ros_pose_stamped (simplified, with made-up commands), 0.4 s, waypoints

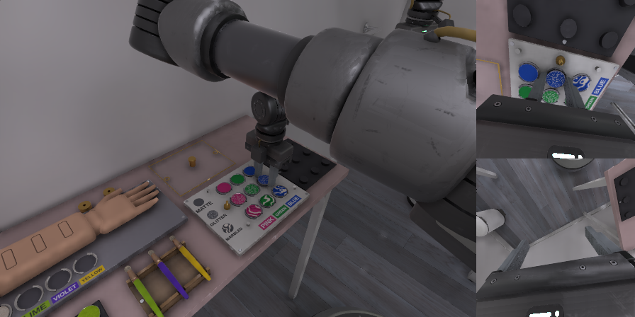R 506 -279 229, 0 0 -100, 0 100 0, 110. L 460 183 28, 0 0 -100, -96 -29 0, 35. Base. Camera 20 497 521, 69 -37 -63, -45 -89 2
right_pose: {position: {x: 0.5057, y: -0.2788, z: 0.2292}, orientation: {x: 0.000, y: -1.000, z: 0.000, w: 0.001}}
right_gripper: {position: 0.1100}
left_pose: {position: {x: 0.4599, y: 0.1827, z: 0.0284}, orientation: {x: 0.803, y: -0.595, z: 0.000, w: 0.000}}
left_gripper: {position: 0.0355}
base: {forward: 0.0000, left: 0.0000, turn_left: 0.000}

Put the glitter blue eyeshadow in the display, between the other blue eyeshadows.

right_pose: {position: {x: 0.5057, y: -0.2791, z: 0.2291}, orientation: {x: 0.000, y: -1.000, z: 0.000, w: 0.001}}
left_pose: {position: {x: 0.4599, y: 0.1825, z: 0.0265}, orientation: {x: 0.804, y: -0.595, z: 0.000, w: 0.000}}
left_gripper: {position: 0.0505}
base: {forward: 0.0002, left: 0.0000, turn_left: 0.000}
